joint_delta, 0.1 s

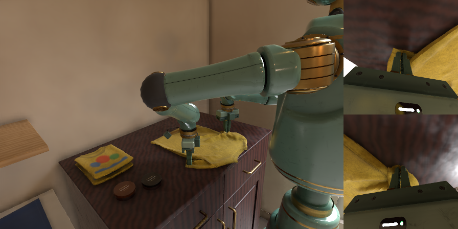R joints 39 23 -49 93 85 -125 -63, 437 -144 15, 0 0 -100, -44 -90 0, 4. L joints 85 41 -118 105 93 -70 -53, 398 208 15, 0 0 -100, 62 -78 0, 4. Torso joints 441. Base. Camera -78 726 487, 69 -63 -35, -69 -72 -6

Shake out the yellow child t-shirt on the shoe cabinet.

R499502503506506492513501 L503503501503506499502501 B500500500
